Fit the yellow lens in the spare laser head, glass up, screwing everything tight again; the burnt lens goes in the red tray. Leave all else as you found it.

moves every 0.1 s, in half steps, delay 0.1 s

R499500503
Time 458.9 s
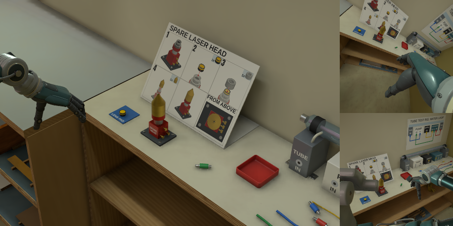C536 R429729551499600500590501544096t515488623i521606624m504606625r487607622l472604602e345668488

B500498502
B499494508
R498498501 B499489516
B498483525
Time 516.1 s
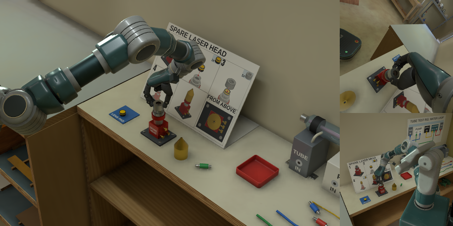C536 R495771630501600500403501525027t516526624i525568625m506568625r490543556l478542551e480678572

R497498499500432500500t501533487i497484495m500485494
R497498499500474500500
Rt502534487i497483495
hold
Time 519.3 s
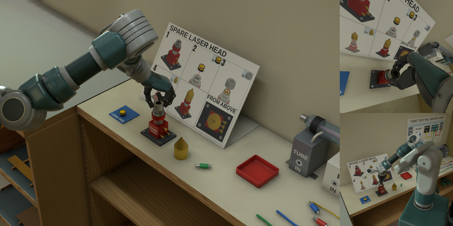C536 R495771630499600500593501537030t515524625i524569626m506569626r490540566l478539560e481668557

R497500499500388500500t503537484i497481493m499482491e500484457
R497498499501402497500i497480493r500500497
R498496501503418497500t502537484i497478493m500480492r500500497l501500497
R500496504502426499500e435444595
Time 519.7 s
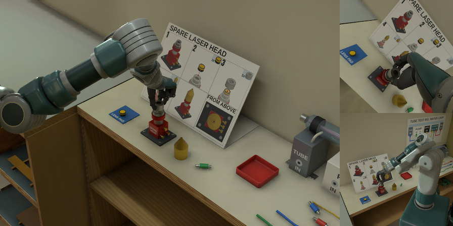C536 R495771630499600499543501590027t517527624i523569625m505568625r490540563l479539557e482665548

R498494505502416499500r500500497e456476584
R497496503500398500500i497481494m499482493r500500497l500500498e501522540
R498496501500390500500t502536485i497484494m499484493l500500498e533552508
R499496498500388500500t502534487i498486495m499486494r500501498l500501498e543568506
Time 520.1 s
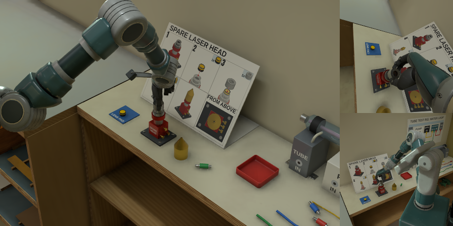C536 R495771630500600500483500599027t516524624i524566625m507566625r490540560l479539554e474660561

R500496500499388498500t502532488m499486494r500501498
R500496500499388498500t501530489i498486496m499486495l500501499
R498498501499386498500r499501499l500501499e509574559
R498498501500386500500
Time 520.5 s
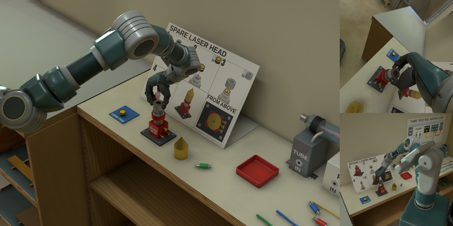C536 R495771630501600499417501555027t516525624i524568625m506567625r491540557l479540552e480672567

R500498500500388500500
R498498501499390498500t500526492i498486496m500487495r500501499l500501499
R498498501499424498500t500511498i499494499m500494498
R498498501500466500500t500499500i500501500m501500500r500499500l500499500
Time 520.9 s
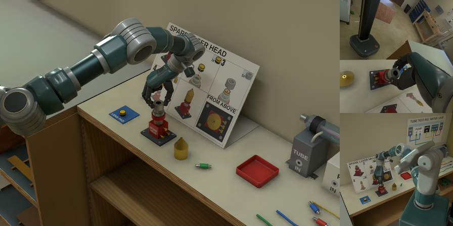C536 R495771630501600500402501478027t516526624i524568625m505568626r490541557l478541551e477684581

Rt500499500m500501500r500499501l500499501
Rt500498500i500501500m500501500
R497498499499536498500t500498500i500501500m500502500e524506469
R497498499499580498500t499495500i500504500m500504500
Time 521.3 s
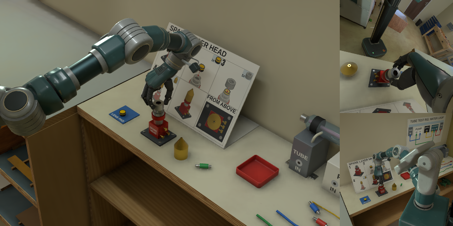C536 R495770631500600500406500465032t517523624i524571626m505570626r490541557l478541552e477685581

R500498496502608499500t499493499i500508499m500507499r500500502l501500502
R497496497503614501500t499495500i500508499m501505499r500501505l501497503
R495496498501614502500i500503499r500500505l501499505
R494496500501614502500i500498500
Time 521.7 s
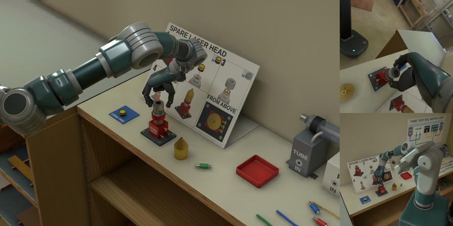C536 R496771630501600500404501529044t516518624i524578625m505576625r490541559l479540554e483680568

R496498500502614499500r500500502l500500502
R495498498502614499500r500500502l500500502
R497498497500614500500r500500502
R497498497500614500500r500500502l500500502
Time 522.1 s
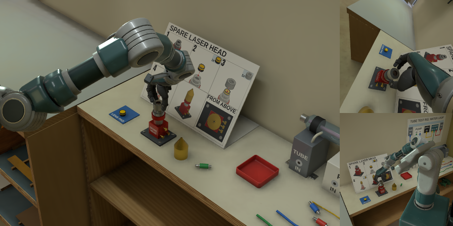C536 R495771631500600499456501590044t515517624i524576625m506576625r490541563l478539557e483669554

R497498497502614499500r500500502
R497498497502614499500
R497498499500614500500e458470551
R497500499500614500500e480496542
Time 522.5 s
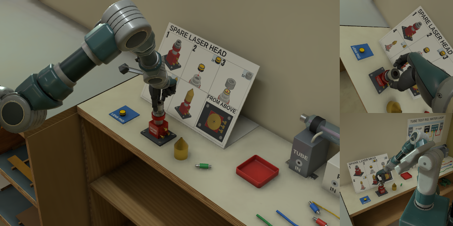C536 R495770630499600500536500593044t515517624i524576625m506576625r490541566l478539559e474658557

R499502496498614501500e512528525
R498502494498610501500t500502500i500499500m500499500e533552517
R495500493496576501500t500507500i500493500m500493500e533550508
R496500495497530499500t500512500i500488500m500488500e526534496
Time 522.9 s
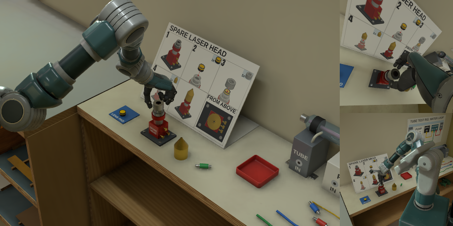C536 R495770630499600501592500538044t515517624i524576625m506576625r490541566l478539559e475661562

R497498499499470498500t500511500i500489500m500489500e534528456
R497498499499420498500t500507498i499498499m500498499
R497498497500394500500t502522493i498492497m500492496r500500497l501501498e525506423
R497500497499388498500t503536485i497485494m499486492
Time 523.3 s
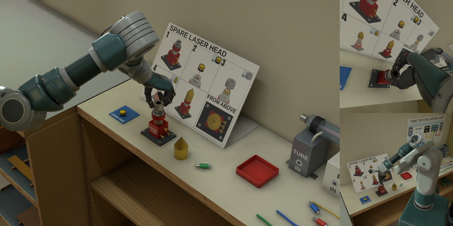C536 R495770630499600500587501549030t516523625i524568626m506568626r490541566l478539559e482667554

R497498499499396498500t502536485i498481494m499483493r500500497l501501497e478464498
R498498501502410499500t502537484i498479493m499481492r500500497
R500496504504418499500t502536485l500500498e441452584
R498494505504408499500r500500497l500500498e469488568
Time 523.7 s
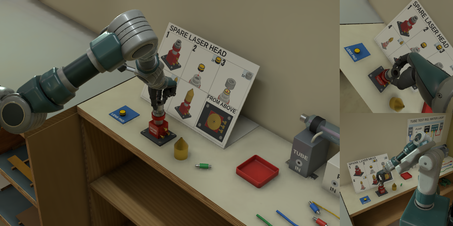C536 R495771630499600499532501595027t517527624i524569625m505568624r490541562l479540556e478661553

R497496503500396500500t502538483i497481494m500483493r500500497l500500498e510528530
R498496501498388501500e540558503
R500496500499386498500t502537484i497483495m501485494r500501497l500501498
R500496500499388498500
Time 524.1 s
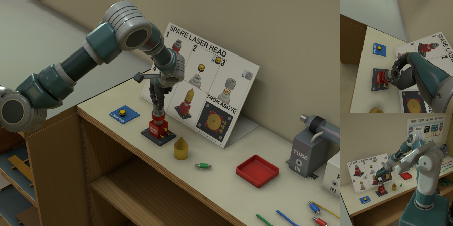C536 R495771630500600499462500592027t516525624i524567625m505567624r490541559l479540554e477664561

R498496501499388498500t502534486m500485494l500501498
R498498501500386500500t502533487i497483495r499501499l500501498e510576558
R498498501500386500500t501532488m499485494
R498498501500388500500i497484495r500501499
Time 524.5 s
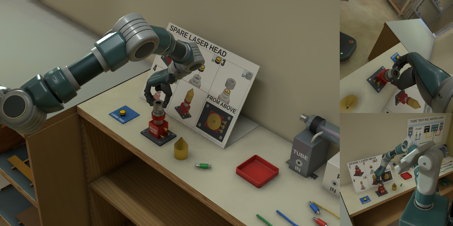C536 R495770630501600499406501535027t516526624i524568625m506568625r490542557l478541552e480676570

R496498501499392498500t501531489r500501499e476556570
R496494500499428498500
R497490499500470500500
R497490499
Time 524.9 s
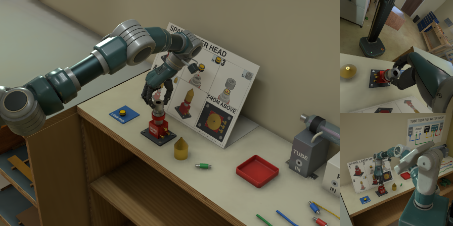C536 R495770630500600500406500466027t516526624i524568625m505568625r490543556l478542551e477685582

hold
hold
Rt502532487i498483495
hold
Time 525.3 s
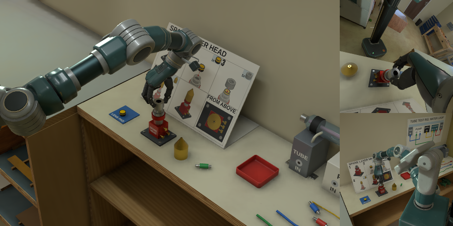C536 R495769630500600500407500464027t515526624i523568625m505568625r490543556l478542551e477685582

hold
R494498496t502534486i498482494m500484493
hold
R497498497
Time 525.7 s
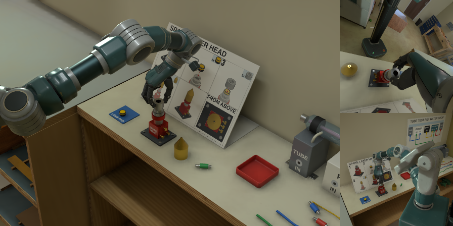C536 R495769631500600500407500464027t515526624i524568625m505568625r490543556l478542551e477685582

hold
hold
R497488497
R500478494500502500500
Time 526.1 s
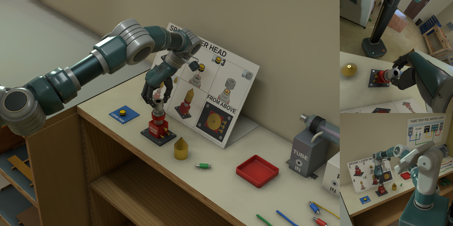C536 R495769630500600500407500464027t514526624i525568625m505569625r490543556l478542551e477685582

R511474478500516500500
R527480459500534500500
R545498435502554499500t505533487m500483493
R558518419500568500500
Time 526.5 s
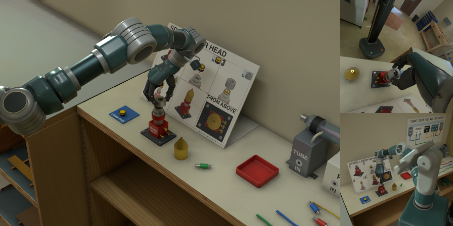C536 R498765627500600500403500475027t513526624i525568625m506569625r490543556l478542551e479682576

R562530413500574500500
R560534413500574500500
R558534414500574500500
R558536414500574500500
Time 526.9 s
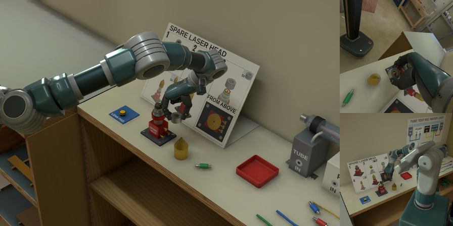C536 R511771610500600500403501526027t514526624i525568625m506569625r490543556l478542551e488682555

R559536416500574500500
R559536416500574500500
R559536416499572498500e503510432
R558538414499572498500e500508446
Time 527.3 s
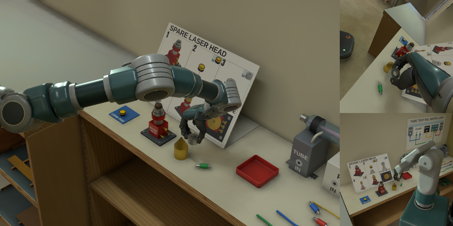C536 R525778592500600499431500572027t514526624i525568625m506569625r490543556l478542551e492684535

R559540416499572498500e500510457
R556546419500568500500e500518463
R548556431499558498500
R535564447499544498500t505533487i496482494
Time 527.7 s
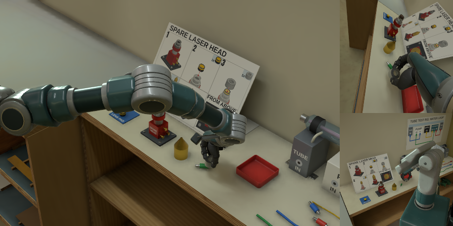C536 R537787575499600499476500597027t514526624i525568625m506569625r490543556l478542551e491686525

R516552470499524498500
R504530490
R497518499
R496514500t503527491i498486496m500487495
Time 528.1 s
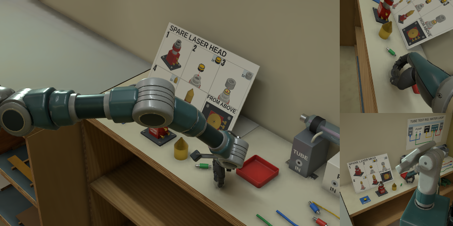C536 R543798568500600499496501600027t515526624i523568625m506568625r490543556l478542551e493692522

R496508500t501509498i500495499m500496499
R497502499t500499500i500501500m500501500
Ri500501500m500502500
R497502497500498500500t499499500i500502500m500502500
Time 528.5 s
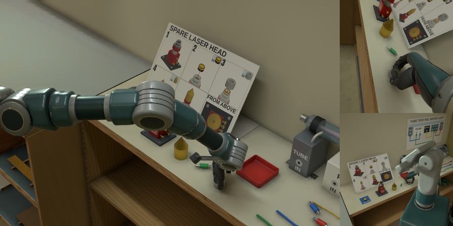C536 R543800568500600499496501600029t516524624i524569625m505569625r490543556l478542551e493694522

Rt500498500i500502500m500502500
Rt500494500i500505500m500506500r500499501l500499501
Rt500492500i500507500m500507500r500497503
Rt500495500i500505500m501505500r500498506l501498505
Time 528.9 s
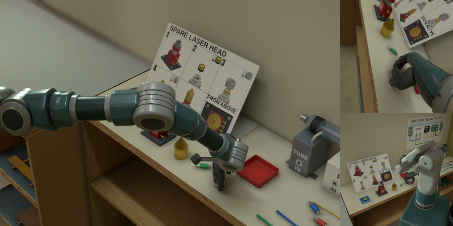C536 R543800568500600499495501600035t516522624i524572625m506572625r490543556l478542551e493695522

R497496499502498499500i500501500m501501500r500499504l501499503
Rr500500503l501499506
R496498500500500500500i500499500r500500502
Rr500500502l500499504
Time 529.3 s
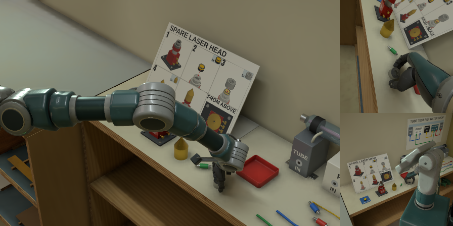C536 R543800568500600500494500600045t515517624i523576625m506577625r490540561l479540555e493695522

Rr500500502l500500502
R497494499r500500502l500500501
R497476497r500500502
R494454500t500503500i500497500m500498500r500500502
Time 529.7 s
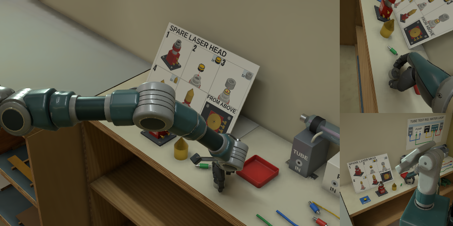C536 R543800568500600499495501600045t515517624i524576625m507576625r490540564l478539559e493694522

R484428515t500504500i500498500
R470414533500498500500t500515498i500493499m500494499r500500499l501500498
R453420555500496500500t500502500i500499500m500499500r500500501l501500500
R440438571500494500500t500510498i500494499m500494499r500500499l500500499
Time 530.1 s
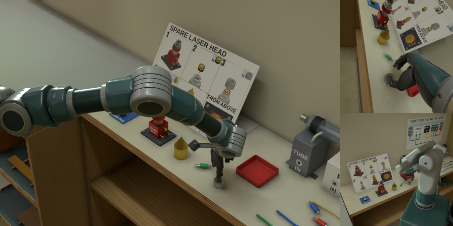C536 R540787572500600499494501600037t516522624i524573625m506574625r490540565l479539559e490682523

R434454582t499494501i500502501m500501501r500500501l500500501
R433462585500496500500
R431466586500494500500
R431466586500494500500t500497500
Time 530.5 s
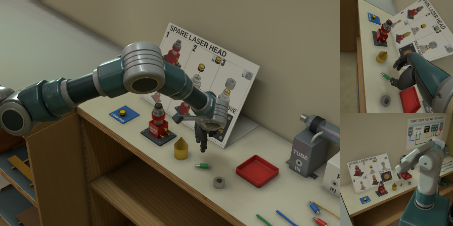C536 R527777588500600499491501600034t515523624i524572626m507572625r490540566l479539559e486671529

R429466587503494501500
R429466587503496501500
R431466586502496499500
R431466586500494500500
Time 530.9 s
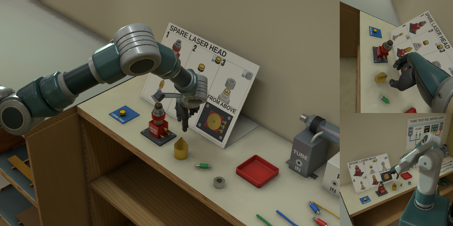C536 R513770607500600499487501599037t515520624i524573626m507573625r490540566l479539559e482664538

R429470587500494500500
R434478582502496499500
R447492562503496501500
R465504538
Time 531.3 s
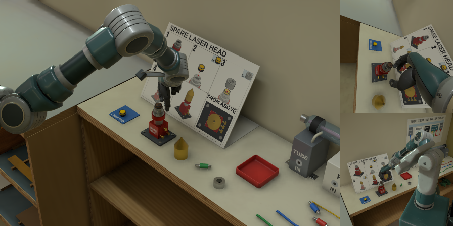C536 R499765625501600499484501599037t515520624i524573626m507573625r490540566l479539559e477658550

R483506517
hold
hold
hold
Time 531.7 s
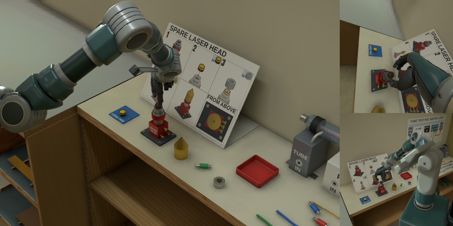C536 R495766630500600499483501598037t515520624i524573626m507573625r490540566l479539559e476659554

R499508496
R500518496
R500522496
R499518498
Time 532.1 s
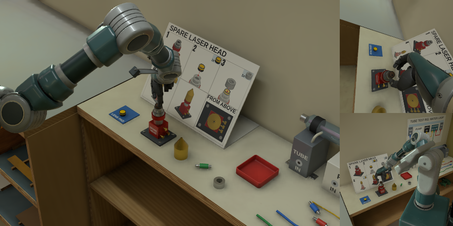C536 R495767630500600500483500598037t515520624i524573626m507573625r490540566l479539559e477661554

R497516499
R497514499t500503501i500496500m500497500
R497510499t500508501i500490500m500491500
R497504499499498498500t500512500i500486500m500488500
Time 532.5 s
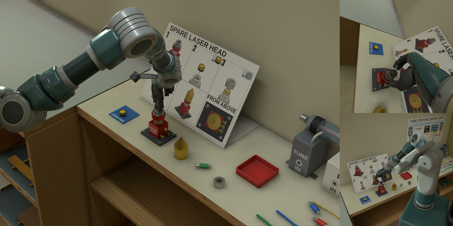C536 R495771630500600499483500598037t515521624i524572626m507572625r490540566l479539559e479664554

Rt500512500i500493500m500489500
R497498497500498500500t500506499i500499499m500494499
Rt501503499i499494498m500499499
Rt501507497i499492498m500497498r500500498l500500499
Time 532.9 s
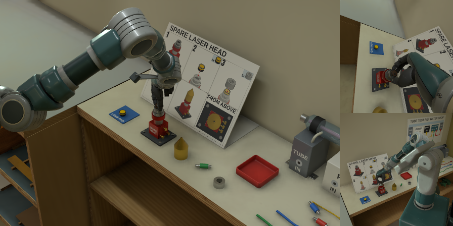C536 R495772630501600499481501598019t514530625i524564626m507563626r490540566l479539559e479664555

Rr500500497l500500498
Rm499496498l500500497
R497498497t501507498m499495498r500500497
R497488497t502508498i499492498r500500497l501501498
